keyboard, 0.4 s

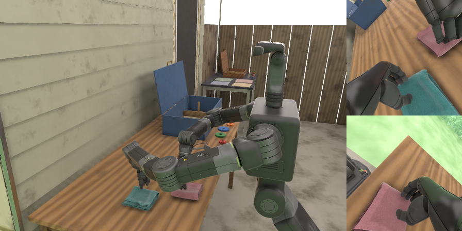R 64 725 1143, 7 98 19, -33 20 -92, 32, tips 14 23 124, 21 71 125, 4 71 125, -13 71 122, -28 73 109. L -136 728 1134, -6 99 -15, -34 -16 -93, 32, tips 14 -23 124, 21 -70 126, 4 -71 126, -13 -71 122, -27 -73 109. Base. Camera 1572, 0 31 95, 100 -1 0

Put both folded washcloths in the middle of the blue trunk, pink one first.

R> a7 f10 s23 i3 q2 l1 index 0 1 0 middle 0 1 0 L> d7 f8 w17 k4 j1
